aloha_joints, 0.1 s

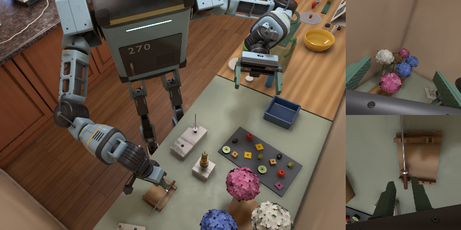R joints 73 24 -59 75 -117 77 82, 587 -116 86, 16 30 -94, -64 -70 -33, 28. L joints 61 73 -41 133 23 -31 -116, 519 241 413, 89 -46 -7, -45 -89 9, 110. Torso joints 475. Base. Camera 941 -107 972, -59 11 -80, 28 96 -7
[1.067, 1.270, -0.707, 2.327, 0.400, -0.541, -2.017, 1.00, 1.272, 0.411, -1.027, 1.305, -2.040, 1.342, 1.433, 0.25, 0.475, 0.000, 0.000, 0.000]

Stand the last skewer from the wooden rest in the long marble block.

[1.067, 1.270, -0.707, 2.328, 0.400, -0.541, -2.017, 1.00, 1.317, 0.349, -1.026, 1.158, -2.017, 1.398, 1.470, 0.25, 0.475, 0.000, 0.000, 0.000]
